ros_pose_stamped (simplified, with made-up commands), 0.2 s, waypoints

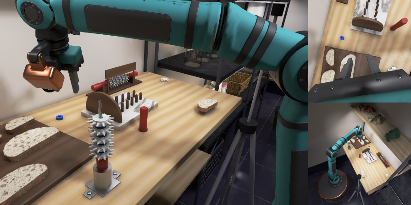R 742 78 176, 9 -29 -95, -95 -30 0, 42. Base. Camera 287 556 430, 34 -84 -42, -92 -40 6
pose: {position: {x: 0.7416, y: 0.0781, z: 0.1758}, orientation: {x: 0.798, y: -0.583, z: 0.122, w: 0.090}}
gripper: {position: 0.0418}
base: {forward: 0.0000, left: 0.0000, turn_left: 0.000}

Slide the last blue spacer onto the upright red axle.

pose: {position: {x: 0.8160, y: 0.0275, z: 0.1066}, orientation: {x: 0.799, y: -0.583, z: 0.118, w: 0.087}}
base: {forward: 0.0006, left: -0.0005, turn_left: 0.000}
